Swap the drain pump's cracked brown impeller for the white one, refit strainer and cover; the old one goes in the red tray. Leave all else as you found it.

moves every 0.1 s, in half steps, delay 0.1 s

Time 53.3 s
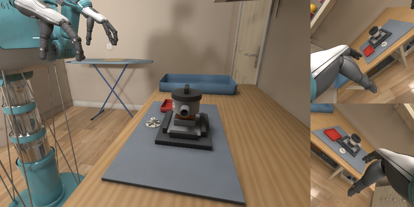C521 R436510369500600500598500480096t515488623i521606624m504606625e365490325 L442503441500600500402500520096t515512623i521394624m504394625e384511475

hold
B503500500
B512502499
B523504499
B534505499
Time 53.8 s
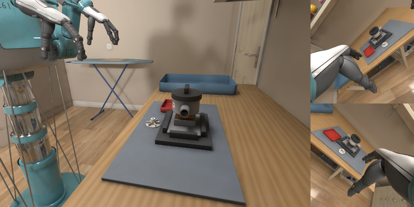C521 R438509369501600500598499479096t515488623i521606624m504606625e367490325 L444502440500600500402500520096t515512623i521394624m504394625e386511474

B544507498
B552508497
B558509497
B562509497
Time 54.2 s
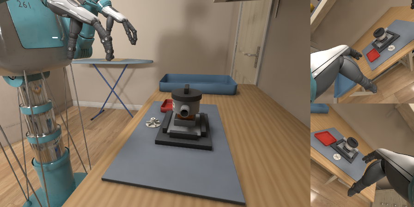C521 R459510367500600500598500479096t515488623i521606624m504606625e385490324 L466503439500600500402500521096t515512623i521394624m504394625e405511473

B563510497
B562510497
B560509497
B556508498
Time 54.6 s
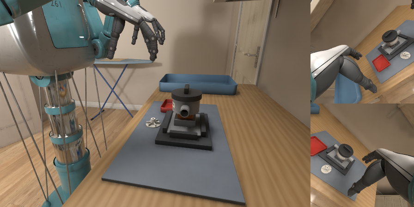C521 R487510364500600500598500478096t515488623i521606624m504606625e412490322 L495503436500600500402500522096t515512623i521394624m504394625e434511471

B549507498
B540506498
B531505498
B520503499
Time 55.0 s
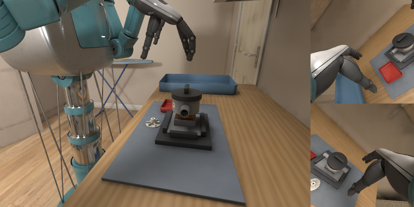C521 R508510362500600500597500477096t515488623i521606624m504606625e434490320 L516503434500600500403500522096t515512623i521394624m504394625e457511469

B509502500
hold
hold
hold
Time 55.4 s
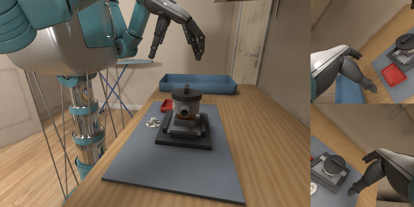C521 R511510362500600500597500477096t515488623i521606624m504606625e439490320 L519503434500600500403500523096t515512623i521394624m504394625e462511469

hold
hold
hold
hold
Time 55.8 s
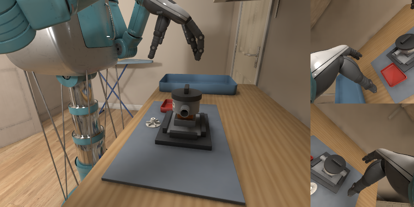C521 R511510362500600500597500477096t515488623i521606624m504606625e439490320 L519503433500600500403500523096t515512623i521394624m504394625e462511469

E499505
E494523
E489546
E486559
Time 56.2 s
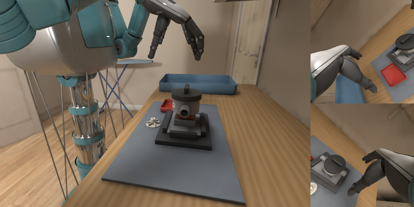C521 R511510362500600500597500477096t515488623i521606624m504606625e439490320 L519503434500600500403500523096t515512623i521394624m504394625e462511469

E488552
hold
hold
hold
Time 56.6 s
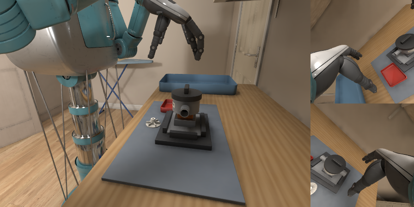C521 R511510362500600500597500477096t515488623i521606624m504606625e439490320 L519503434500600500403500523096t515512623i521394624m504394625e462511469

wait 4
Rt500499500i500502500
Rt500493497i500508496m500504498
Rt500485492i500517490m500513492
Rt501480487i500522485m500520487
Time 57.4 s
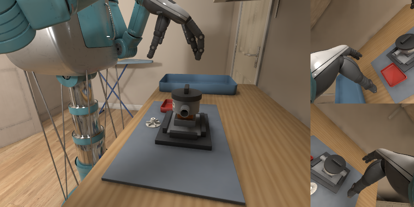C521 R511510362500600500597500477096t515484621i521608623m504608624e439490320 L519503434500600500403500523096t515512623i521394624m504394625e462511469

Rt500483487i500519486m500519486
Rt500489491i500512489m500512490
Rt499495495i500504494
Rt497498498i500501498
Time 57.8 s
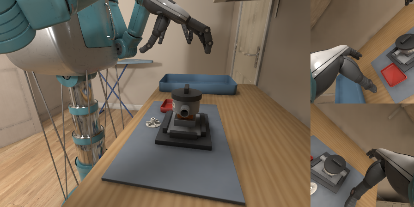C521 R511510362500600500597500477096t515464608i521630608m504629609e439490320 L519503434500600500403500523096t515512623i521394624m504394625e462511469

Rt499500499
R504506505t501505504i500492506m500494505 L502506504500504500500e502502514
R511516515500498500500t502511509i500488510m500489510 L507514510499512498500e506508539
R519530529500496500500t501512509i500488510m500488510 L513526518498522496500e506512563
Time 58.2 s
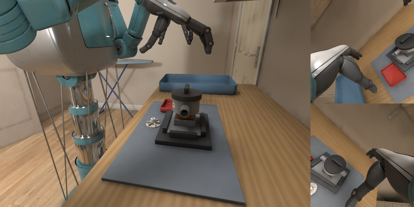C521 R512511362500600500597500477096t514466609i521626610m504627611e439490320 L519504434500600500403500525096t515512623i521394624m504394625e462511470

R528540538500494500500t500510507i500488509m500488509 L518536525496530495500e502512582
R533548544500494500500t500506504i500494504m500494504 L522542530496534495500e499506599
R535556548500494500500t500504502i500495503m500495503 L524546533496534495500e497500606
R533556544500494500500t500503502 L524548533496534495500e491498592
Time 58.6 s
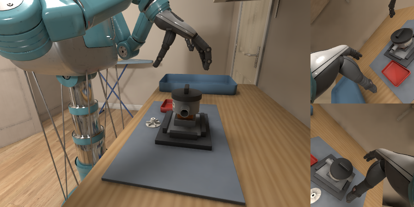C521 R518520371500600500598500481096t515478618i521614620m504615621e443494326 L523511439503600498411504545096t515512623i521394624m504394625e463513486

R527548536500494500500t500501501i500497501 L523546531496534495500
R520534526t500500499i500494502m500496501 L518538525497534493500
R513526518500496500500t500498499i501500500m500499500 L513528520497534493500
R508516512t500502501i500502500 L509520516496532495500
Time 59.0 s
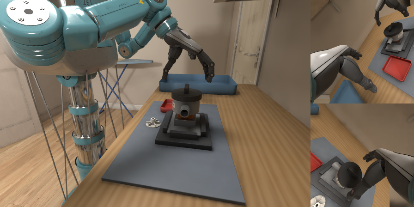C521 R523529378499600500599501485096t515480619i521609622m504611623e446497333 L528520445507600494425509566096t515512623i521394624m504394625e461512503

R504506505i500503499 L508514512497526497500
Rm500501500 L504510505498516496500
R500500500 L501504502499508498500
hold
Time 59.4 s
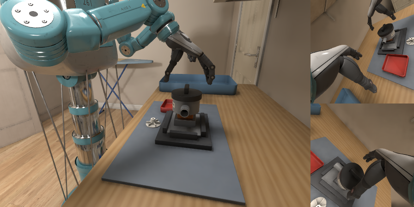C521 R524530379499600500599501486096t515482620i521612621m504612622e446498334 L529523447508599491437512577096t515512623i521394624m504394625e461510509

hold
hold
R504520498
R505540498501500497500
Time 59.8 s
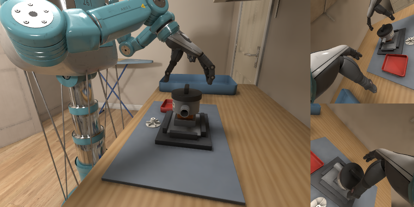C521 R524531379499600500599500486096t515482620i521612621m504612622e446498334 L529523447508599491438512577096t515512623i521394624m504394625e461510510

R504544498
R502536499
R500526500
R500518500
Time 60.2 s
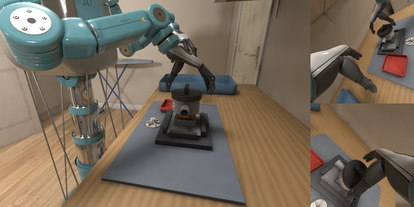C521 R525539379500600500599500486096t515482620i521612621m504612622e444500335 L529523447508599491438512577096t515512623i521394624m504394625e461510510

R500510500
hold
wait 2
R500500500500498500500t500506503i500494503m500494503
Rt500511504i500488504m500488503
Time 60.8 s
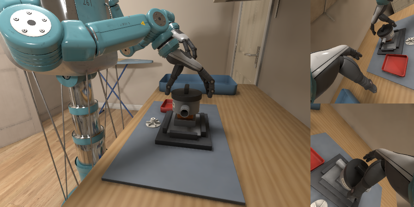C521 R525541379500600500599500486096t515482620i521612621m504612622e443500336 L529523447508599491438512577096t515512623i521394624m504394625e461510510

R500500500500498500500t500512504i500487504m500488503
Rt500505501i500491502m500489501
R502498499500498500500t500497499i500493501m500495500
R502498499500494500500i500495500m500496500
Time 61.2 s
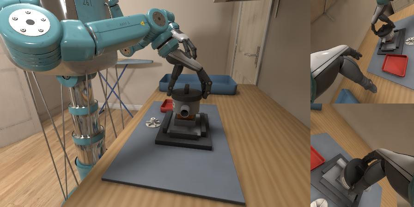C521 R524541379500600500599500487093t515489623i521598625m504598626e443500335 L529523447508599491438512577096t515512623i521394624m504394625e461510510

R502500499500478500500i500501500m500495500
R501500502500458500500t500508502i500495501m500497500
R499500503500438500500t501529504i499482501m500491499
R499500503500422500500t501549501i499468499m500485499
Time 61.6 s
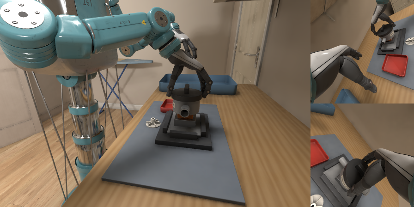C521 R525541379500600500600500509092t516488623i521595626m504595625e443498332 L529523447508599491438512577096t515512623i521394624m504394625e461510510

R500500500500416500500t499553499i499466498m501482499
R500500500502416499500t496555499i500462495m501477497 L502500499
R502500499502424499500t495557498
R502500499502436499500
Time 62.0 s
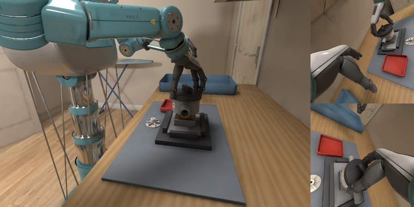C521 R524541380500600500578500563088t519490624i521593626m503593625e446489324 L529523447508599491438512577096t515512623i521394624m504394625e461510510

R503500497501462497500t496559498m501479497
hold
hold
hold
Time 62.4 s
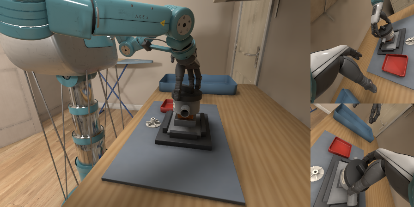C521 R524540380500600500562500579088t516489623i522592626m504593625e450486323 L529523447508599491438512577096t515512623i521394624m504394625e461510510

R502500499500500500500
hold
Rt497558498
R501500497
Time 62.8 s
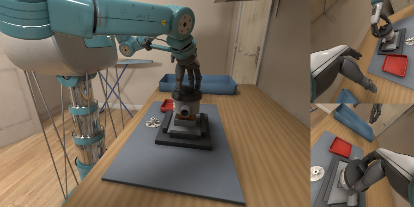C521 R524540380500600499562501579088t515489623i522592626m504593625e450486323 L529523447508599491438512577096t515512623i521394624m504394625e461510509

R500500500500500500500
R502500499
Rt501558499m501478497
hold
Rt501541503i499475498m501485498 Lt500497501i500503501m500503500
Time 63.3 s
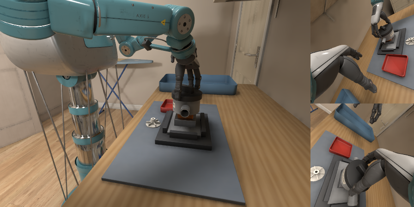C521 R524540380500600499561501579088t513489623i522592626m504593625e450486324 L529523447508599491438512577096t515512623i521394624m504394625e461510509

R504502494t500512503i499493501m500496500 Lt500492501i500508501m500509500
R506502493501502497500t500500499i500501500m499501500 Lt500488501i500511501m500512500
R504502494503500497500t500499499i499501500m499501500 Lt500488500i500512500m500512500
R502500495502500499500t499499499i499501500m499501500 Lt500489500i500511500m500512500
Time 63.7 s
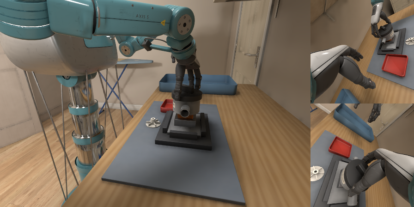C521 R524541380501600500562500579092t514487622i522594626m504595625e450486323 L529523447508599491438512577083t515502625i521405626m504404625e461510510

R503496497t498498499i499501500m500502500 Lt500488500i500511500m500512500
R505492496500504500500t499494496i499507500m500508500 Lt500486500i500511500m500512500
R509486491500512500500t499490495i499518495m500517497 Lt500488500i500511500m500512500
R517482488501522502500t501493497 Lt500489500i500512500m500512500
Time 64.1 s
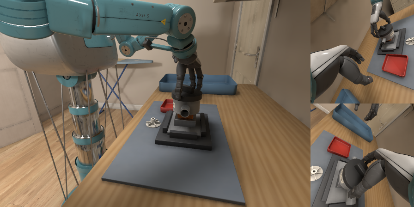C521 R525539379501600500563499578096t513483620i522601626m504600626e450486323 L529523447508599491438512577053t515487624i521419626m504419625e461510509

R533486500501526502500t502497499i500507496 Lt500491500i500512500m500512500
R545494517500526500500t502502501i500502498m500502499 Lt500491500i500513500m500512500
R546500525498528501500t501503501 Lt500490500i500506500m500507500
R542502521500528500500t501504502i500503498 Lt500491500i500506500m500505500
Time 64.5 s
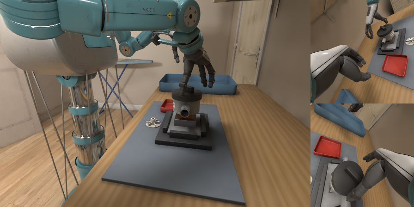C521 R532537380500600501576500565096t515479618i521608623m504612623e453486326 L529523447508599491438512577027t515476625i521434626m504434626e461510509

R550502504499526498500 Lt500496500i500504500m500504500
R558502492499526498500 Lt500500499i500502500m500501500
R553498507499528498500 Lt500495498i500505498m500503499
R536498527500528500500 Lt500498500i500501500m500501500
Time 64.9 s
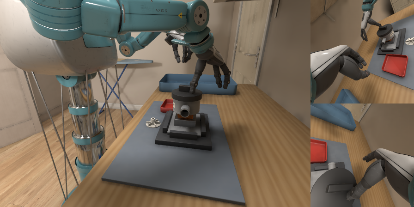C521 R543538381500600500588500548096t516481619i521608623m504612623e459486333 L529523447508599491438512577018t515470624i521438626m504437625e461510509

R512498541500526500500 Lt500495499i500504499m500502499
R489500540500526500500 Lt501490497i500507498m500504499
R468500527499528498500 Lt500501500i500499500m500499500
R454500510500528500500 Lt499504502i500496501m500499501
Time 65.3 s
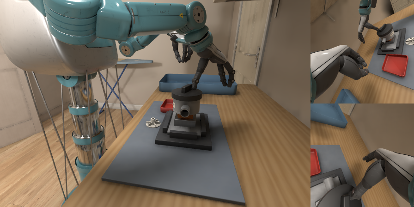C521 R545537388500600500595500530096t512483620i521608623m504612623e462488340 L529523447508599491438512577005t516462622i521444624m504441624e461510509

R448500486500528500500t504499500 Lm500498501
R451500463500528500500t504498500
R464502444498528501500t503495499e464506464
R483500433498526501500t500495498
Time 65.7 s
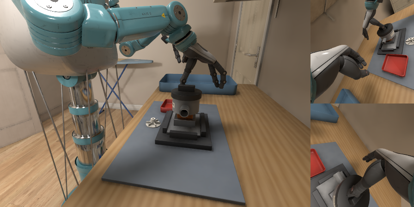C521 R535537384500600501600499510096t518485621i521608623m504612623e454493336 L529523447508599491438512577015t515468625i521439625m504439625e461510510

R506500431498526501500t497495498
R527500438500526500500t495497498
R544500452500526500500
R552498474500526500500t494502500
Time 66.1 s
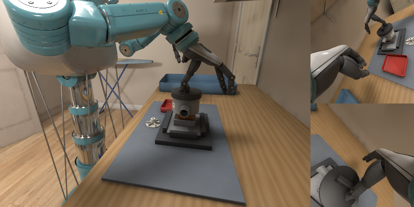C521 R537537371500600500599500490096t518479619i521608623m504612623e451492332 L529523447508599491438512577015t515468625i521439625m504439625e461510510

R551498501500526500500
R538498522500526500500t497503501
R518498536500526500500
R496498541499526498500t502502501
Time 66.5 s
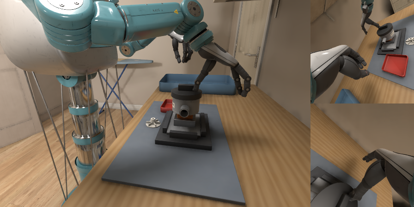C521 R546536371500600501596500471096t511481619i521608623m504612623e458492340 L529523447508599491438512577015t515468625i521439625m504439625e461510509

R473498536499528498500t504501501
R453500528500528500500t506500501
R439502505500528500500t506498500
R437502482500526500500t505496499e468518482
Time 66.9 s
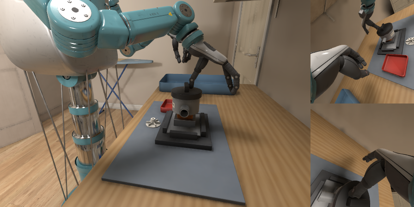C521 R540536377501600500588500452096t514486621i521608623m504612623e459495346 L529523447508599491438512577015t515468625i521439625m504439625e461510509

R454500455499526503500t502495498e475508474
R470500448499528503500t499495498e481504478
R463498471498528501500t495496498
R451494504500526500500
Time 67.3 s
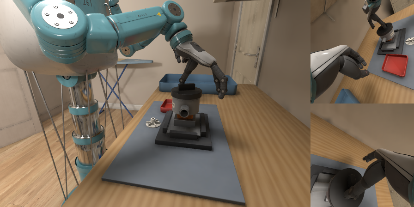C521 R531536369500600500576500435096t521480619i521608623m504612623e453497342 L529523447508599491438512577015t515468625i521439625m504439625e461510510

R462496543500526500500t495501500
R483502560500524500500t498502501
R497512543t499502501
R502520514501504502500
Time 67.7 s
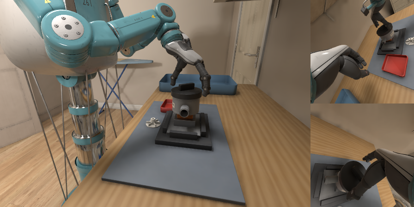C521 R525536377501600500564500423096t515481619i521608623m504612623e452501349 L529523447508599491438512577015t515468625i521439625m504439625e461510509

R502520499
R501514497
R500506500
hold
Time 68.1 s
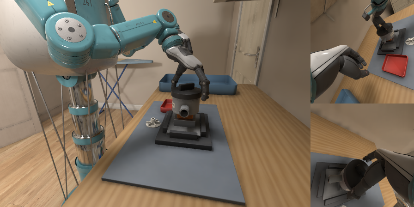C521 R525539377500600501563500422096t515482620i521608623m504612623e452502351 L529523447508599491438512577015t515468625i521439625m504439625e461510509

hold
Rt500501500i500503498m500499500
Rt500506504i500492502m500493503
R500500500500498500500t500511505i500487502m500488503
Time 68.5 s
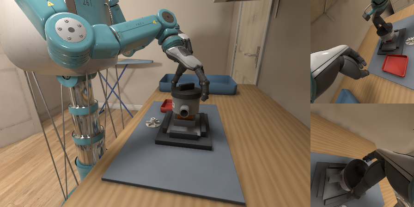C521 R525539377500600501563500422096t515482620i521607624m504611623e452502351 L529523447508599491438512577015t515468625i521439625m504439625e461510510

Rt500512504i501488501m500489502
R500500500498498501500t500502500m500489500
R501502497t500510503i500500501m500498501
R503500497499494498500t500529505i499486502m500493501
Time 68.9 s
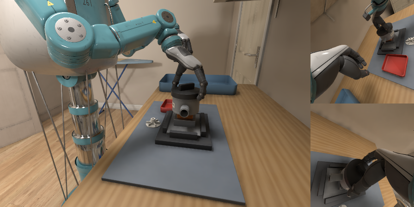C521 R525539378500600500564500423094t515487622i521595625m504597625e452502351 L529523447508599491438512577015t515468625i521439625m504439625e461510510

R502500499499476498500t501550503i499473501m500488500
R503502497500454500500t502557500i499468499m500485499
R503502497500432500500t502556499i499467498m500486499e480484430
R503502497499416498500
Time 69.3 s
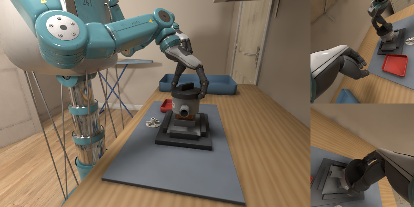C521 R525539379499600501580501440089t516490624i521594627m504595626e451501347 L529523447508599491438512577015t515468625i521439625m504439625e461510510

R503502497499408498500m501486499
R503502497499406498500t500555499
R503502497499406498500
R503502497502406499500
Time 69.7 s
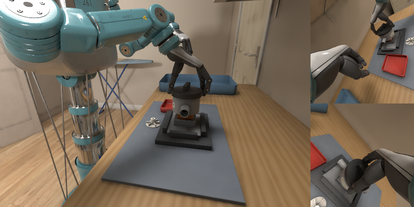C521 R525539379499600500600501502089t517491624i522594627m504595626e446495331 L529523447508599491438512577015t515468625i521439625m504439625e461510510

R501504497502406499500
R501502497501410497500
R503502497501420497500
R504500498502432499500
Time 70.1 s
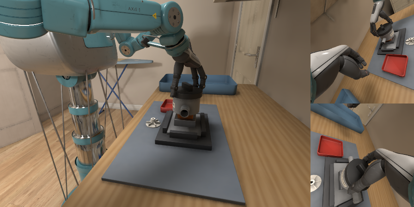C521 R524539379499600500578501563089t517491624i522594626m504595626e448485321 L529523447508599491438512577015t515468625i521439625m504439625e461510510

R504496498502460499500
R505492498501484497500
R504488498t498554499i498466498
R504484500
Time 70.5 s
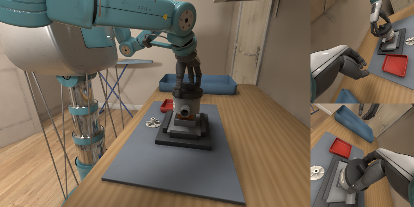C521 R524538379500600500560500580088t517492624i522595626m504596626e452482321 L529523447508599491438512577015t515468625i521439625m504439625e461510509

R504486500
Rt502552499i499465498m501483499
hold
hold
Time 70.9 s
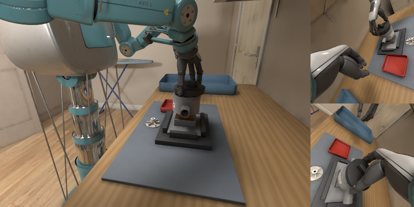C521 R525536379500600500560500580088t512492624i522595626m504597626e452481321 L529523447508599491438512577015t515468625i521439625m504439625e462510509

R493490494500508500500t505552499m500483499
R486480484500518500500
R475480468500524500500e467484465
R463488453501530502500
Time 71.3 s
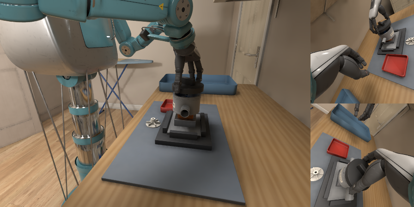C521 R523533377501600500566500575088t513492624i522595626m505596626e450480318 L529523447508599491438512577015t515468625i521439625m504439625e461510509

R448494433501532502500t505551499
R436498421500532500500
R431500415500532500500
R430504413500532500500 L499500498500498500500
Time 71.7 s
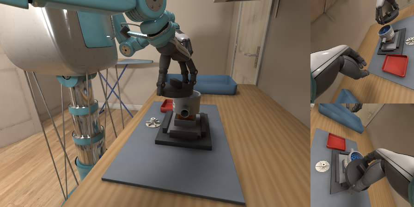C521 R511532362500600500582500557088t515492624i522595626m504596626e436476308 L529523447508599491438512577015t515468625i521439625m504439625e461510510

R436522417500532500500 L498502481500492500500
R442546425500532500500 L496504458498486501500
R451570441501532502500 L497504434498482501500
R461588452499532503500 L495506417499476503500
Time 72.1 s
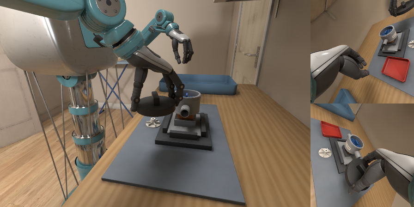C521 R498539346501600501593499536088t515492624i522595626m504596626e418470301 L529523441508599490432512572015t515468625i521439625m504439625e461511506

R469600461498532501500 L493506402499474503500e513506431
R475600469500532500500 L492506394498474501500e530494445
R484584483500532500500 L492508394498474501500e541486451
R494562492498530501500t504551499i497464498 L493508391496474502500e545482445
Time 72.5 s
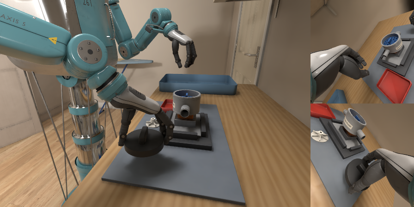C521 R492559338500600501599500514088t515492624i522595626m504596626e411477303 L527525420508599491420511559015t515468625i521439625m504439625e464513492

R498544496498520501500 L493508391496474502500e546476436
R499532498 L493510391497474503500e542472427
R498522501 L491514392497474503500e532470420
R500516500 L489518397496474502500e528466420
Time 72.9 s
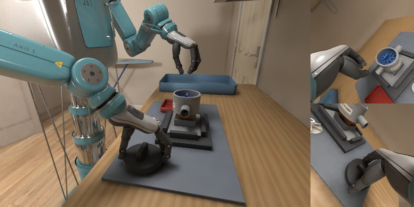C521 R491568337499600500600501502088t517492624i521595626m504596626e410485308 L526527397507599491410510542015t515468625i521439625m504439625e474508478

L490520419496474502500e520468432
Rt501550500i499464498 L492518442498474501500e511472442
L493516459505482496500e509472452
L493512470510490493500e511472462
